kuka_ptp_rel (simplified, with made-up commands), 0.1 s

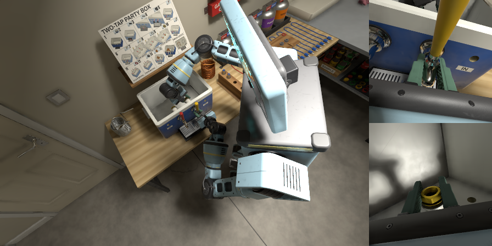R joints 109 25 -121 81 104 -93 -84, 457 -241 148, -35 -36 -87, -60 -62 50, 30. L joints 44 11 -78 117 -16 -61 -129, 363 -143 163, 69 -63 -36, -68 -73 0, 23. Torso joints 497. Base. Camera 175 386 1079, 24 -42 -87, -96 -22 -16

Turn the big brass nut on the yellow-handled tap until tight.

R: PTP_REL {A1 0.07, A2 0.06, A3 -0.04, A4 0.19, A5 -0.09, A6 0.06, A7 0.21}
R: GRIP(0.0)
L: GRIP(0.0)
